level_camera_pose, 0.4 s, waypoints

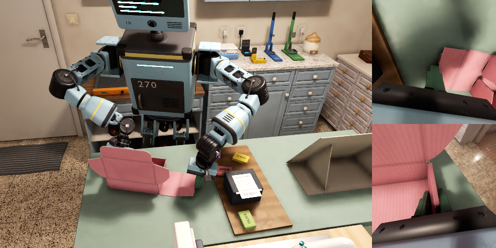R -292 843 832, -25 74 -62, -97 -20 14, 23. L 61 852 784, -16 99 3, -98 -16 15, 0. Base. Camera 870, 1 57 82, 100 -2 0
R427711458475574438403480514023 L515713446484599503402484515000 B500500500

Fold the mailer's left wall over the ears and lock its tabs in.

R426713458474573437404479515023 L508707447472596501405472515003
